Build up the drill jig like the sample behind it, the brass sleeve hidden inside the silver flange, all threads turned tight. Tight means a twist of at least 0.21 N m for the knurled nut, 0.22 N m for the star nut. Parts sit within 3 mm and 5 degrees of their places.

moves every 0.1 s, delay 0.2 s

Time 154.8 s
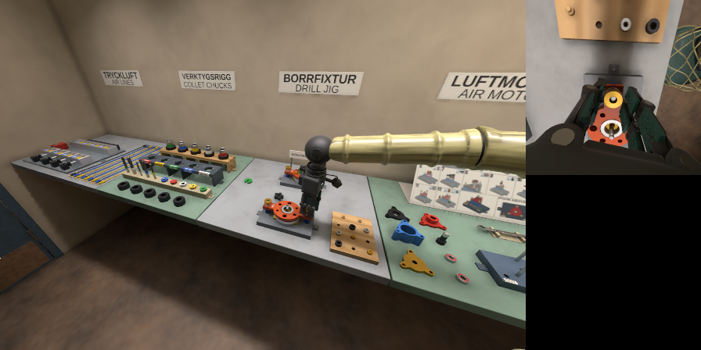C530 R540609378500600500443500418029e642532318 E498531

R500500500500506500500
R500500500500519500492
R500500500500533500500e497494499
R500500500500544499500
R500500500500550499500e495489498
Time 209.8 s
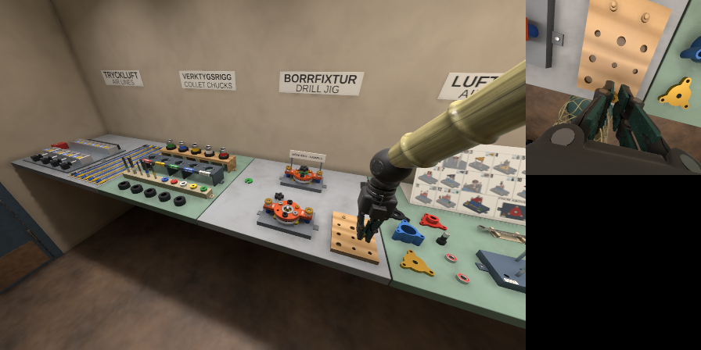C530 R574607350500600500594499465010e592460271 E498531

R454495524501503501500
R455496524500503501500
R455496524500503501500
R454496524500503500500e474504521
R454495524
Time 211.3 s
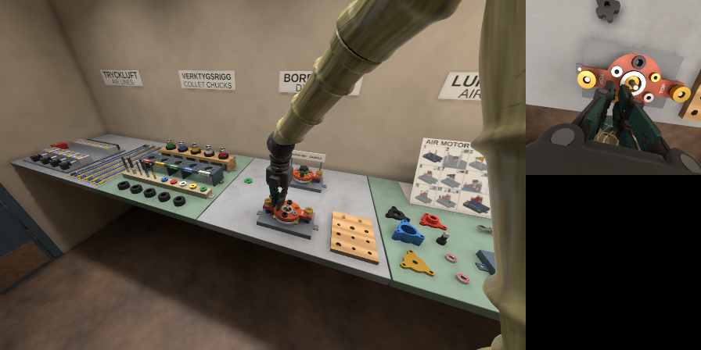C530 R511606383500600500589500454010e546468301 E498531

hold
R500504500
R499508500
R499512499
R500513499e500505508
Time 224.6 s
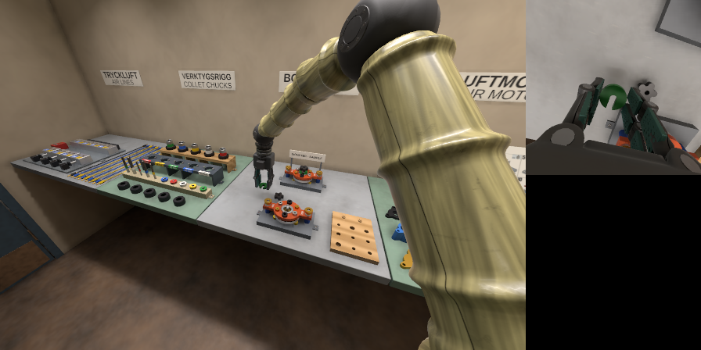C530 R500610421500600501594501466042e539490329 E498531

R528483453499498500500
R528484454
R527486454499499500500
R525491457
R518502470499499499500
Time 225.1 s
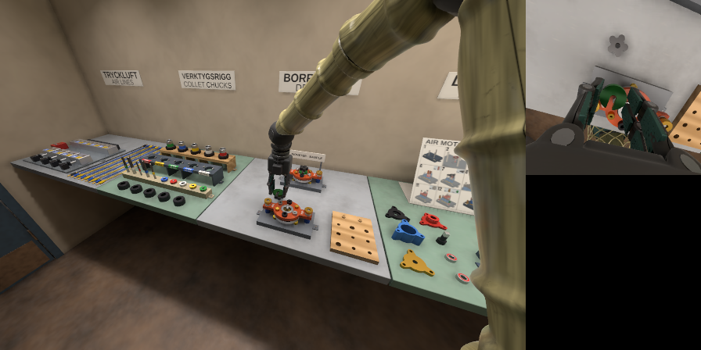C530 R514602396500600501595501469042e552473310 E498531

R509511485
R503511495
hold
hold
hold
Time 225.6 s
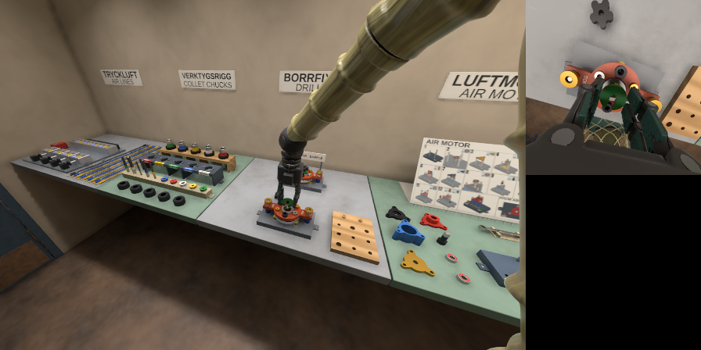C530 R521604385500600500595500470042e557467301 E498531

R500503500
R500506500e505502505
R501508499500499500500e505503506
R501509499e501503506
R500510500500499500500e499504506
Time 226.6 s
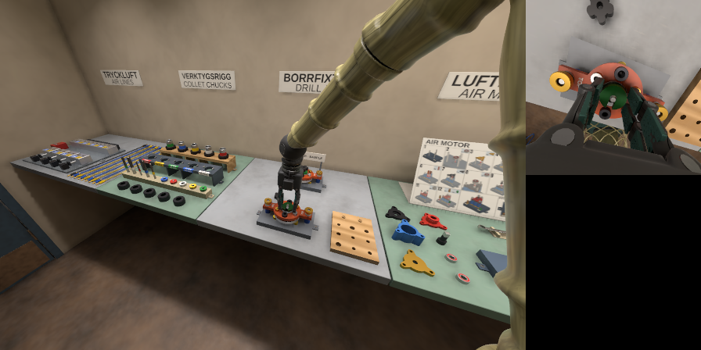C530 R521610385500600500596500472042e557470305 E498531

R500501499500500500506
hold
hold
R500495500
R500487500
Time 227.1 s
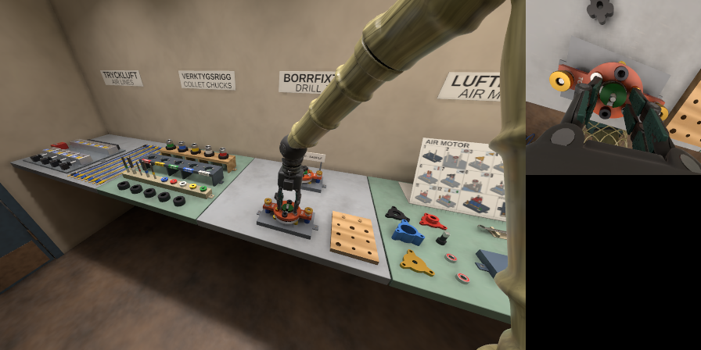C530 R521610385500600500596500472048e557470305 E498531

R498482508
R495483524500499500500
R493493538500498500500
R493504544500498500500
R493511545500497500506e495525535
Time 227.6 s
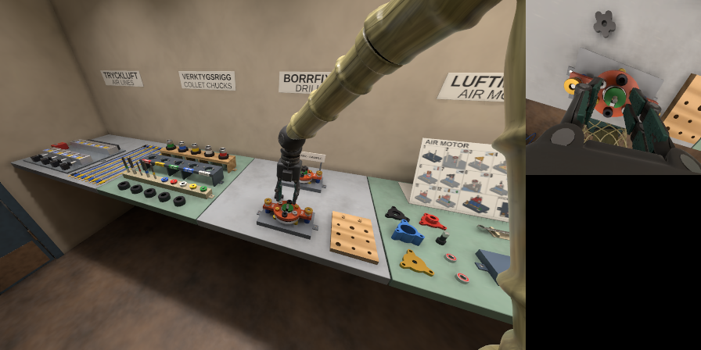C530 R520603392500600500596500473048e558469305 E498531

R492514546501497500500e495527536
R493519543501498500500e493528534
R493525537501498500500e492528532
R495526525e493524525
R498523511e495516515
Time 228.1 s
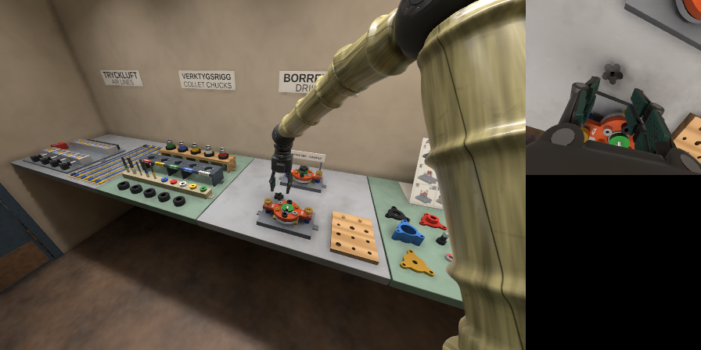C530 R516610415500600499597500477054e555482322 E498531

R500515502e497508507
R500506499e499502502
hold
R500500500
hold
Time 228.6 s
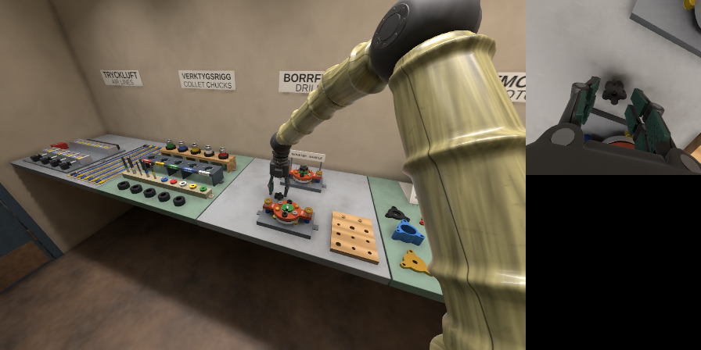C530 R515619420500600500598500478054e552490330 E498531

R500504500
R501512500
R501515500500501500493
R500511500
R500504500
hold
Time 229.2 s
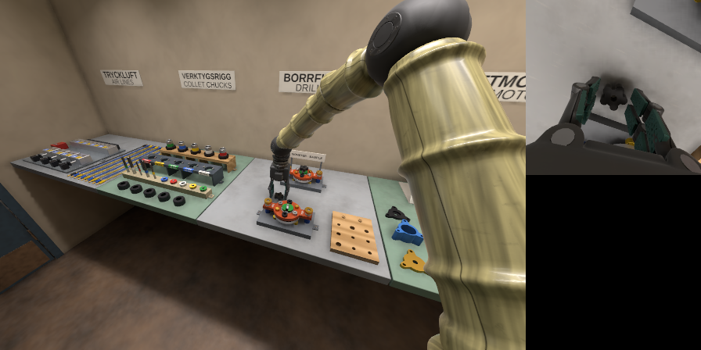C530 R516624420500600500597500477047e552492332 E498531

R500500500500500500487
hold
hold
hold
R500500500500500500493
R500500500500500500504
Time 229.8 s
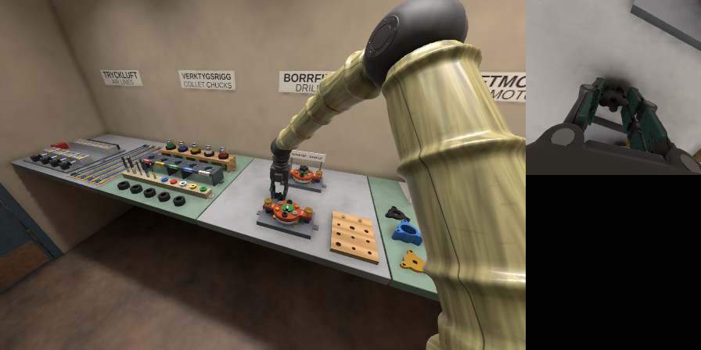C530 R516624420500600500597500477040e552492332 E498531

hold
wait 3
R499489499
R500477499500498500500
R501471495500491500500
R501473490500482500500
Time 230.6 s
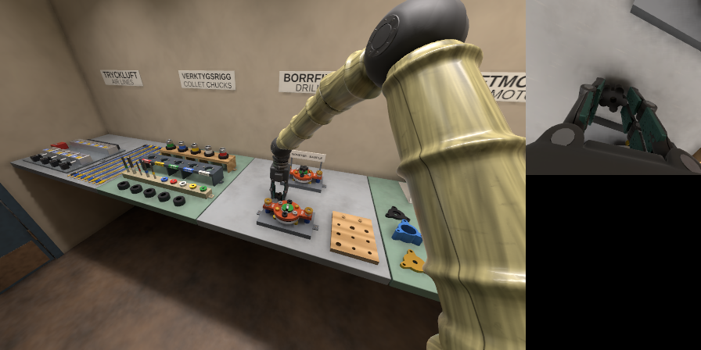C530 R516622420500600500597500477040e552491331 E498531

R502479488500469500500
R501486487499459500500e535498496
R502490487499455500500e539503499
R502492487500455500500e537505499
R501493487500454500500
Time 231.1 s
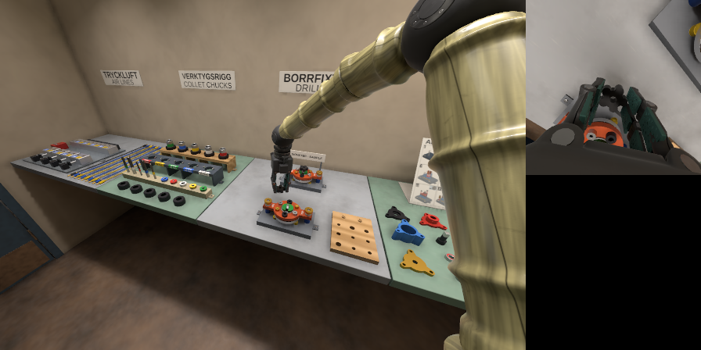C530 R516610415500600500598500520040e563486326 E498531

R501493488500454500500
R501495488499454500500
R502495489499454500500
R502496488499454500500e534514502
R501496488500455501500e533516502
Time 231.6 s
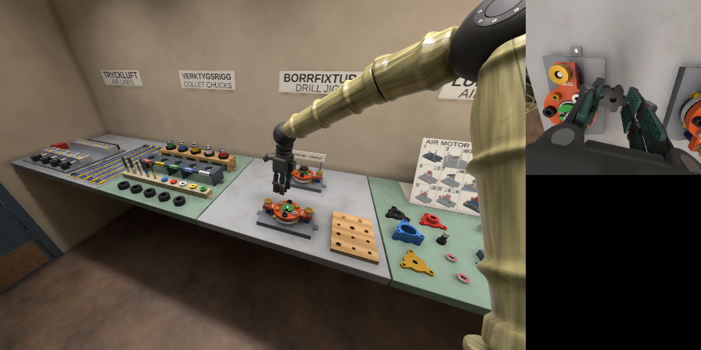C530 R517606408500600500549499587040e581490325 E498531

R501496489500455501500e530515502
R501495489499454500500e527515502
R501495489499454500500e525515502
R502496488500454500500e524515500
R502495488500454500500e523515500
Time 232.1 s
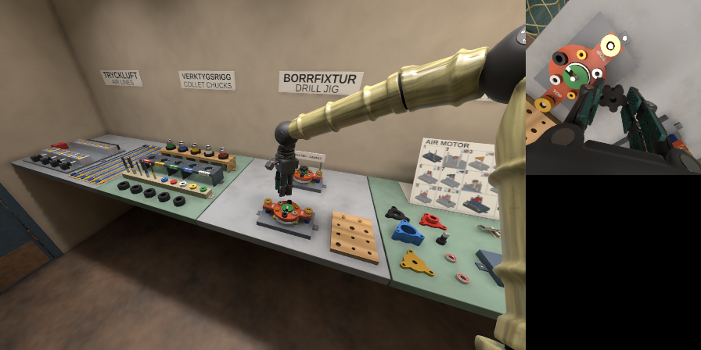C530 R518604402500600500466500594040e597497326 E498531

R501495488499454500500e522516501
R501495488499454500500e521516501
R502495488500454500500
R502495486500454501500
R502495485499455501500
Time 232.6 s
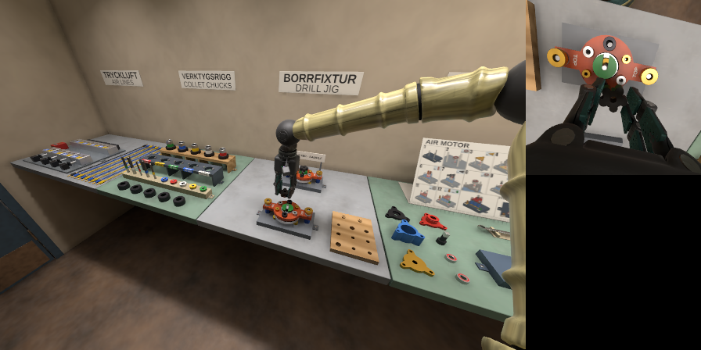C530 R519602396500600500406500535040e610505327 E498531

R501495484499454500500e518515499
R502497483500457500500e517515499
R502503485500470500500e513511499
R502508488500485500500e508507499
R500507493499494500500
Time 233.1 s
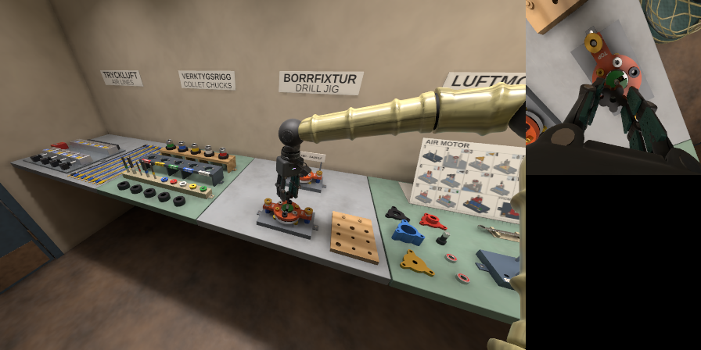C530 R521599388500600500411500454040e619513326 E498531

hold
hold
hold
R499503501
R499507501
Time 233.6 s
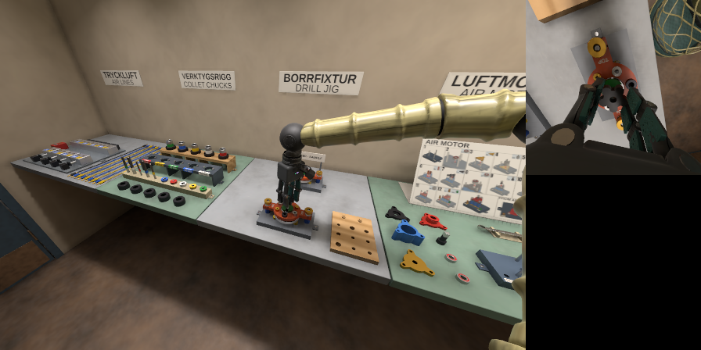C530 R521602384500600500419500442040e622515326 E498531

R500509500
R500507500
R500505499
R499502499500500500500
hold
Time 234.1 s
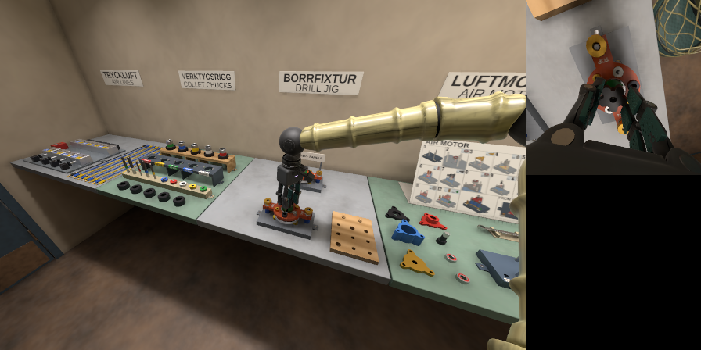C530 R521605385500600500419500442040e621515326 E498531

hold
R499501499500515500500
R500501500500531500500e495491497
R500501500500543500500
R500501500500550500500e489482494
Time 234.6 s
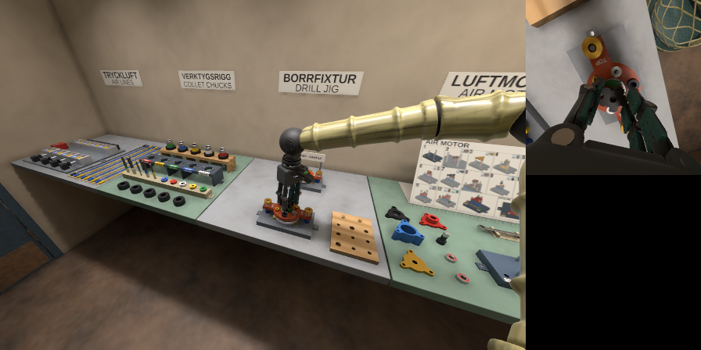C530 R521605385500600500411500454040e620514326 E498531

R500501500500554499500
R500501500500556499500e485478493
R500501500500557499500
R500501500500557499500
R500501499500556499500e477474490
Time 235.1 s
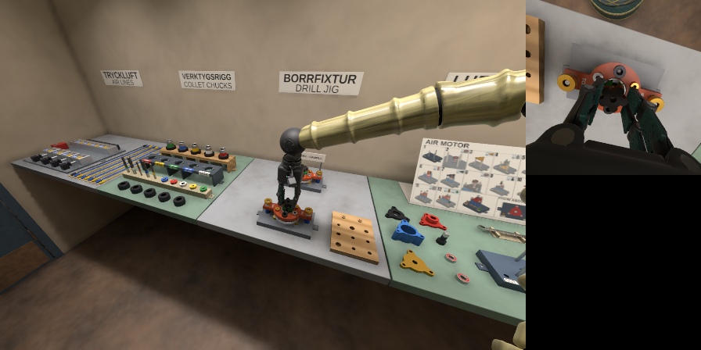C530 R521605385499600500411499547040e615505323 E498531

R500501499500556499500
R500501499500557499500e472474490
R499501499499559499500
R499501500499560499500
R499501499499559499500e459472488
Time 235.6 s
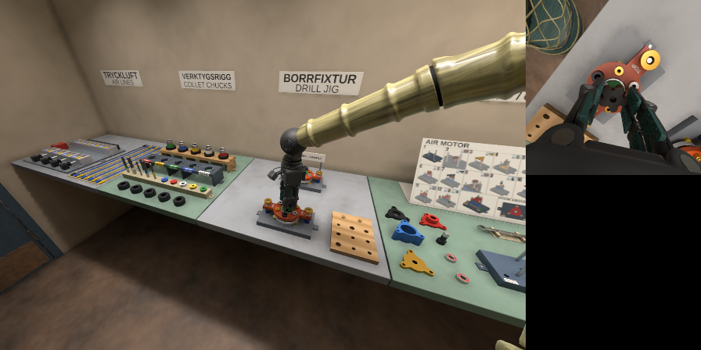C530 R521605385499600500497500600040e603491317 E498531

R499501500499559499500
R499501500499559499500e455476487
R499501500499560499500
R499501500499560499500e451481487
R499501500500559499500
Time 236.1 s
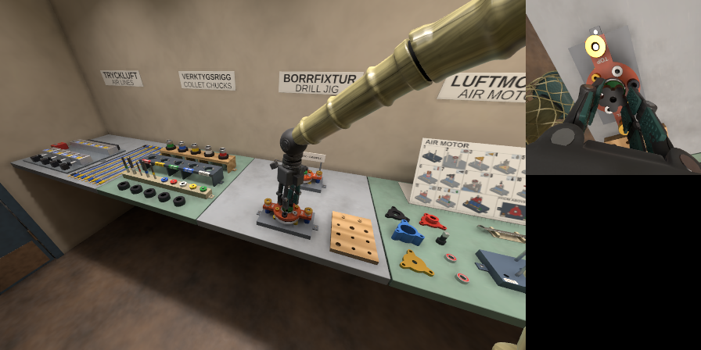C530 R521605385499600500588500547040e582476310 E498531

R499501500500559499500
R499501500500559499500e446489488
R499501500500559499500
R499501500500559499500
R499501500500559499500
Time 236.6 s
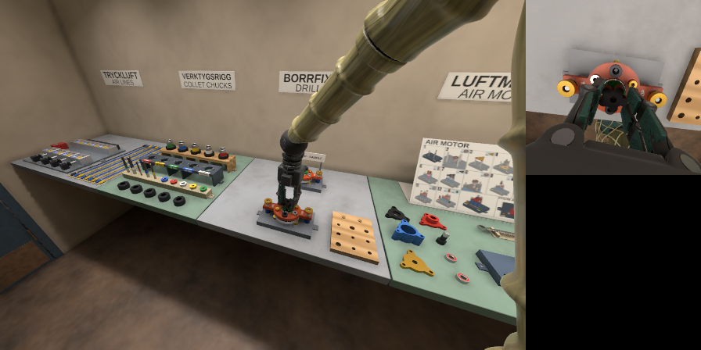C530 R521605385499600500582501442040e556468302 E498531

R499501500499559499500e444503490
R499501500499559499500
R499501500499556499500e447508492
R499501501499551499500e466507496
R499501501499547499500e488503500
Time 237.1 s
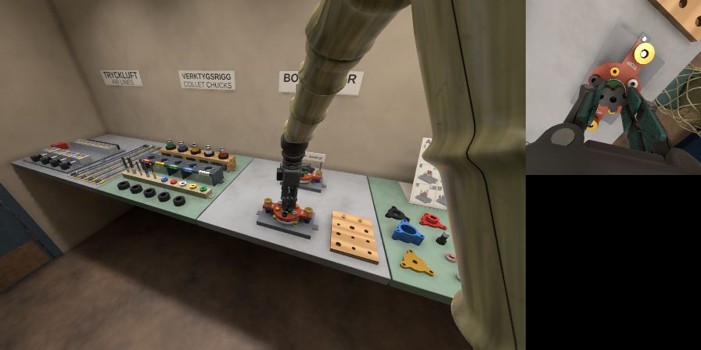C530 R521605385499600501486500401039e527467296 E498531

R499501501499542499500e503500502
R499501501500536500500e509498503
R499501501500522500500e507499502
R499501501500508500500
hold
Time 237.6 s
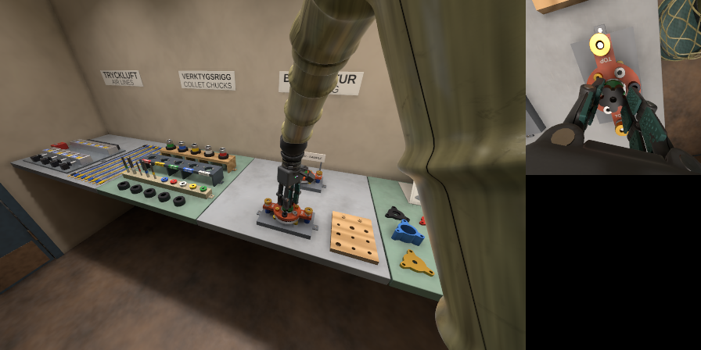C530 R521606385500600500420500440039e520469295 E498531

hold
R499501501500499500515
hold
hold
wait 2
R500500499
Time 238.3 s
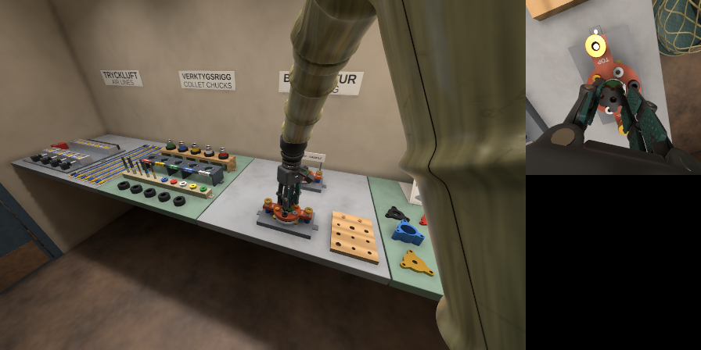C530 R521606385500600500418500442044e521468295 E498531

R500499499500493500500
R500499499500479500500
R500500500500464500500e534495507
R500501500500451500500
R500500500500443500500
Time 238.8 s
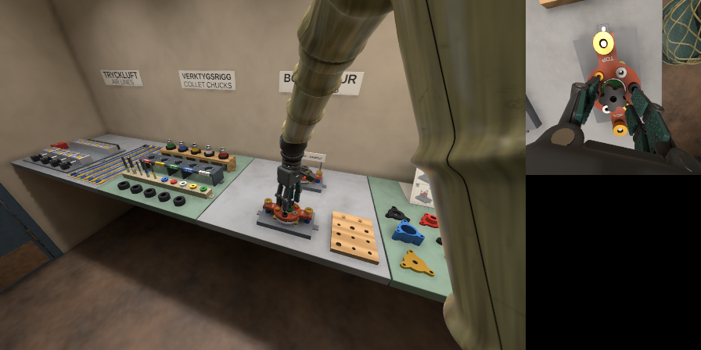C530 R521606385500600500432500426055e524468296 E498531

R500500499499441500500e556501512
R500499499499441501500
R500500500500441501500
R500500500500441501500e552510513
R499500500500441500500e553514515
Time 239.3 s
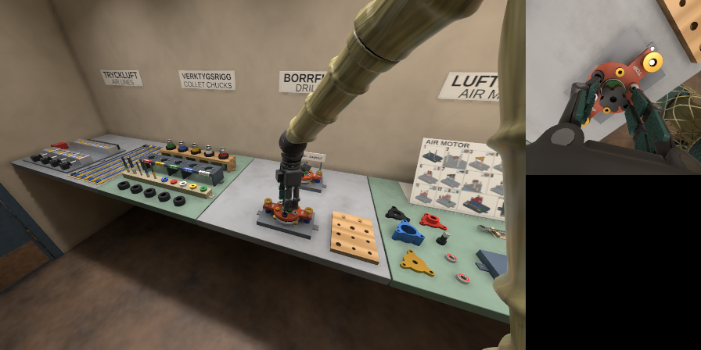C530 R521605385500600500531500405055e551467301 E498531

R500499500500441500500
R500500500500441500500e550520515
R499500500499441500500
R500500500499441500500
R500500500500441501500e543526514
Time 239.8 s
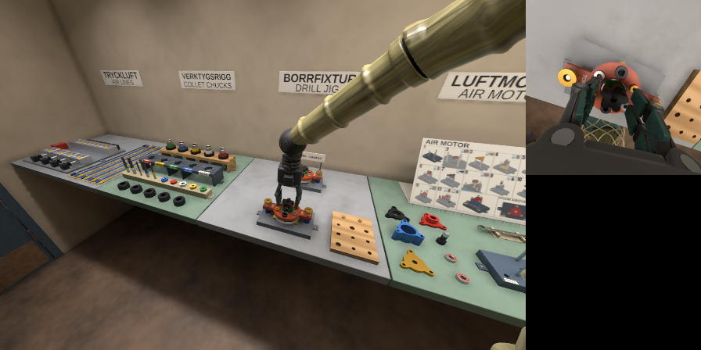C530 R521605385500600500599500485055e578475309 E498531

R500500499500441501500
R500500499500441500500e537530514
R499500500500441500500
R499500500499441500500
R500500500499443500500e526528512
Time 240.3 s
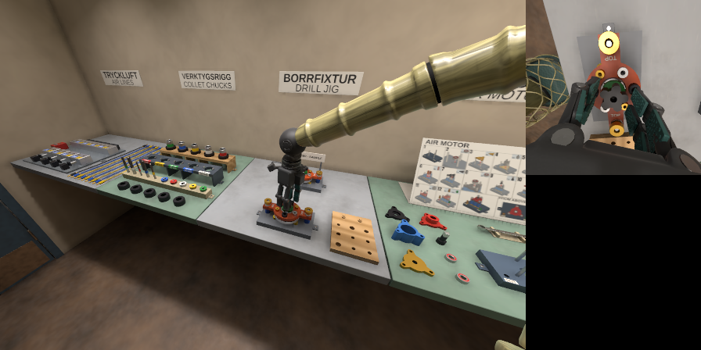C530 R521605385500600500558499582055e600489316 E498531

R500500500500444501500
R500500500500444501500
R499500499500443500500e518525509
R498500499500444500500
R500500500499446500500e515523508
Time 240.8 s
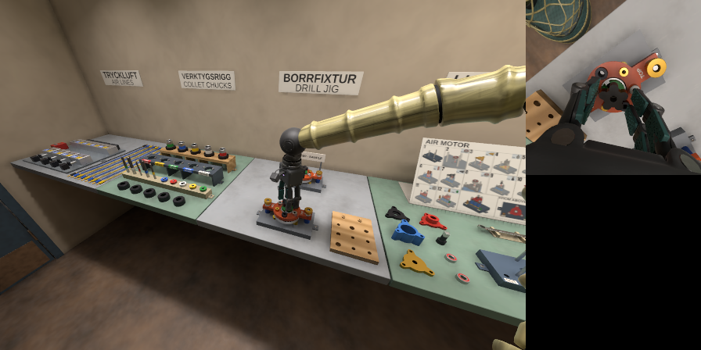C530 R521605385500600500457500590055e613503322 E498531

R500500500500446500500
R500500500500446501500e512521507
R499500499500446500500
R500500500500446500500e509519506
R499499500500451500500
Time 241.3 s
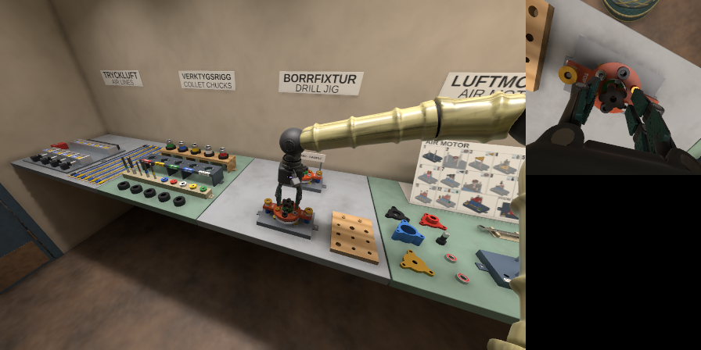C530 R521605385500600500401500510055e621515326 E498531

R499500500499459500500e506515505
R500500499499472500500
R500500500500488500480
hold
hold
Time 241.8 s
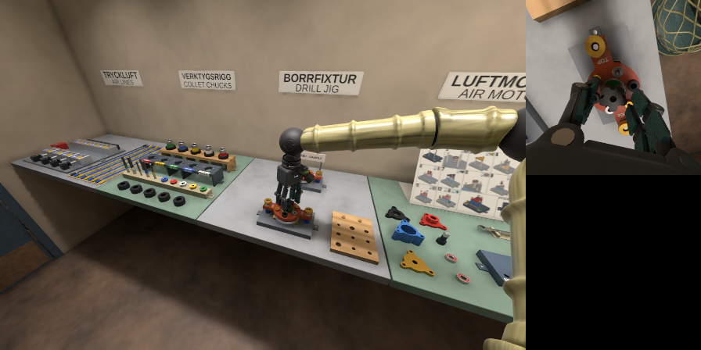C530 R521605385500600500419500442054e624523329 E498531

hold
hold
R500500499500509500493
R500500499500523500504
R500500499500538500500e495490497
R500500499500548500500
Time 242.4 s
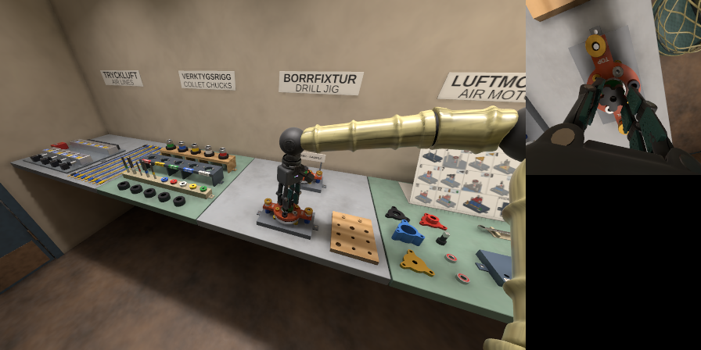C530 R521605385500600500416500446040e624523329 E498531

R500500499500553500500
R499500499500555499500e490481494
R499500499500555499500
R499500499500555500500
R499500499500554499500e487478493
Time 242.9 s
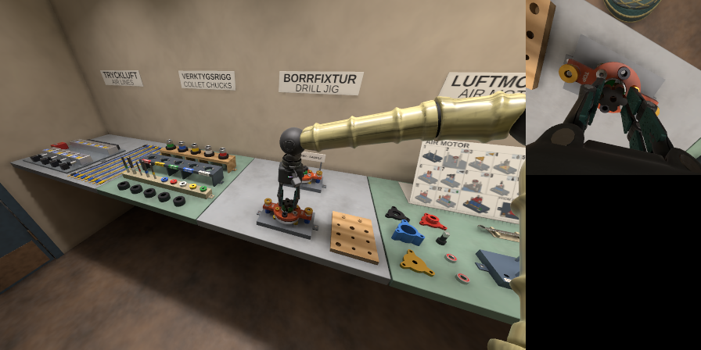C530 R521605385500600500404500528040e621514326 E498531

R499500499500555499500
R499500499500557500500e483477492
R499500499500557500500
R499500499499557500500e478475491
R499500500499558499500
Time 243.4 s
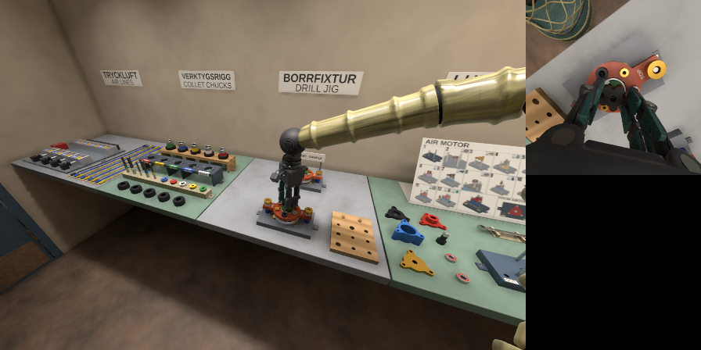C530 R521605385500600501474499597040e613503322 E498531

R499500500500559499500e472473490
R499500500500559499500
R499500500500559500500
R499500500500559499500e462472487
R499500500500559499500
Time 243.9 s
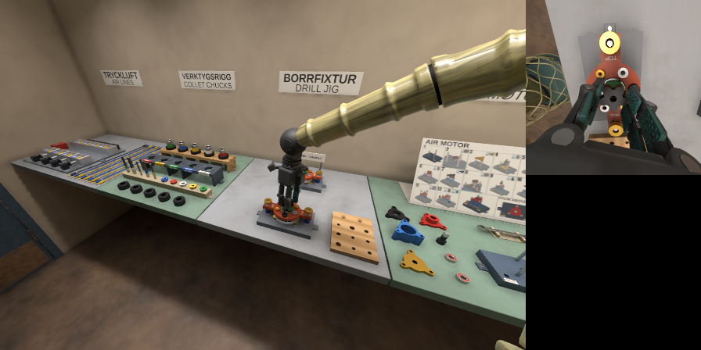C530 R521605385500600500580500560040e596485314 E498531

R499500500500560500500
R499500500500560499500e453477486
R499500500500559499500
R499500500500559499500
R499500500500560499500e447484486
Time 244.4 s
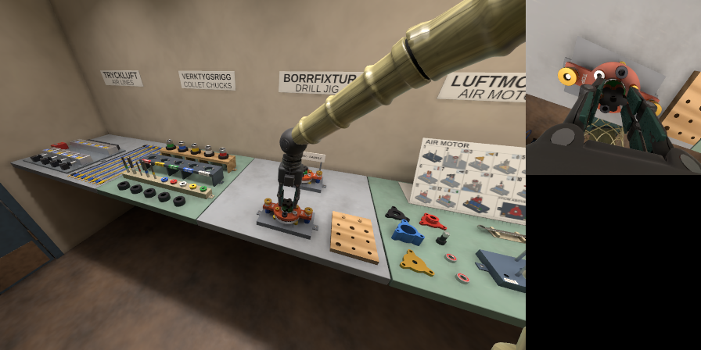C530 R521605385500600500594500466040e578475309 E498531

R499500500500559499500
R500500500500559499500
R499500500500559499500e444494488
R499500500500559498500
R500500500499559499500e444502489
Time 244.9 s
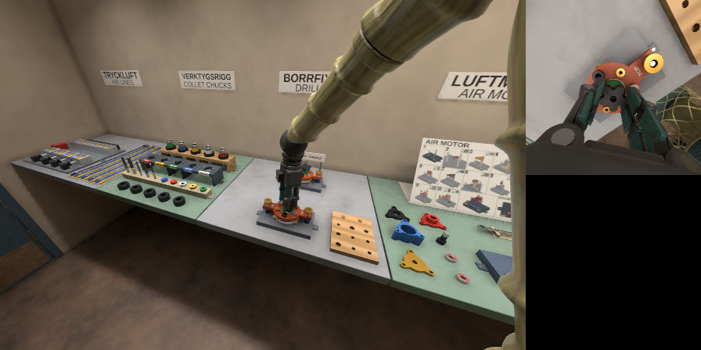C530 R521605385499600500511500401040e551467301 E498531

R500500500499551499500
R500499500499541499500e461505494
R500499500499525499500
hold
hold
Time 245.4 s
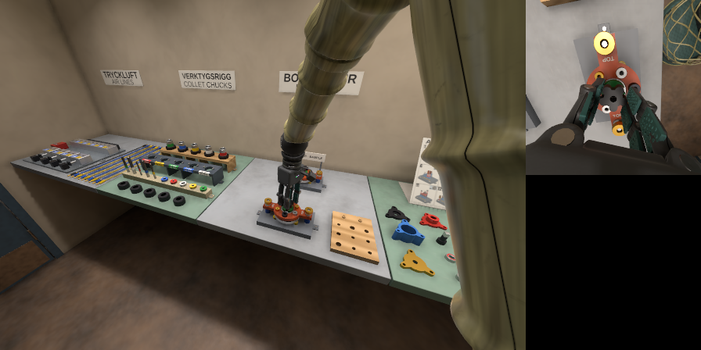C530 R521605385499600500424500435039e525468295 E498531

R500499500500500500515
hold
hold
hold
R499501500500499500500
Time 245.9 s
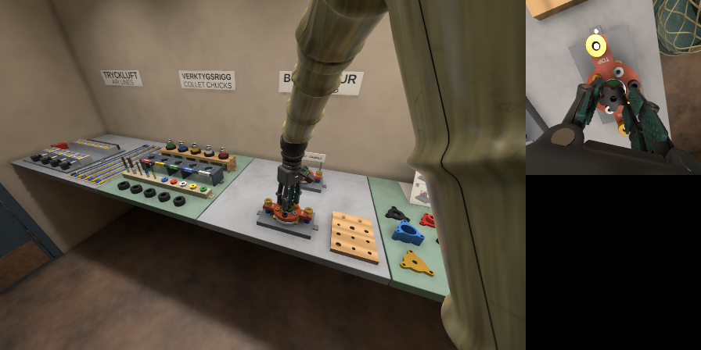C530 R521605385500600500418500442053e523468295 E498531

R499501500500488500500
R500500500500473500500
R501500500500458500500e540496507
R501500499500447500500
R500500500500442500500e554499511
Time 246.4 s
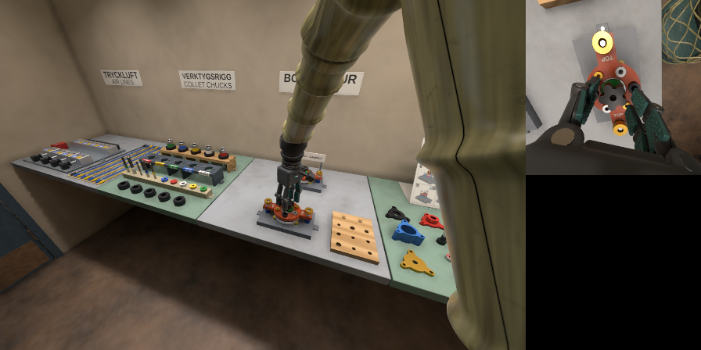C530 R521605385500600500431500427055e527467296 E498531

R500500500499441500500
R500500500499441500500
R500500500500441501500e555509513
R499500499500441501500
R500500500500441500500e553516514
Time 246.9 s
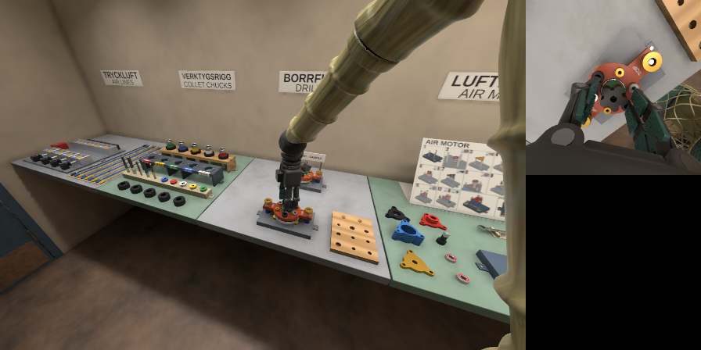C530 R521605385500600500539500408055e560469304 E498531

R500500500500441500500
R500500500499441500500
R500500499499441500500e547524515
R499500500500441501500
R500500500500441501500
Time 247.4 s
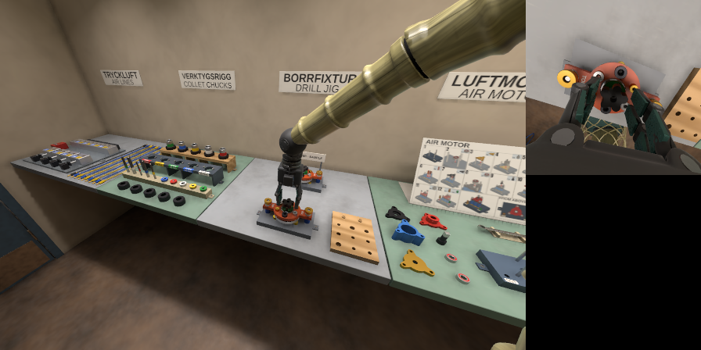C530 R521605385500600500599500483055e581476310 E498531

R500500499500441500500e537529514
R499500499500441500500
R499501500499441500500
R500500500499442500500e527529513
R499500500500443500500
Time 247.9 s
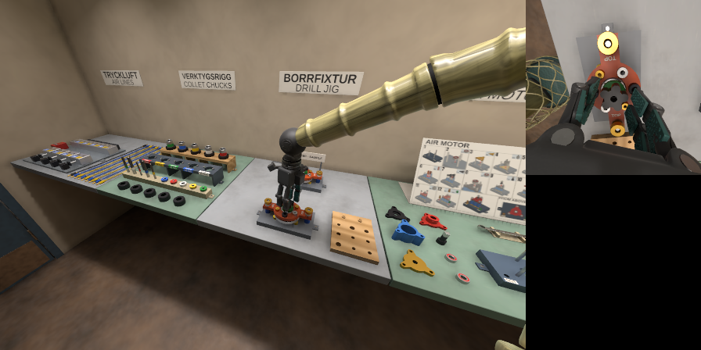C530 R521605385500600501559500580055e603491317 E498531

R500500500500444501500e522527510
R499500499499444501500
R500500500500444500500e517525509
R500500500500445500500
R499500499500446500500
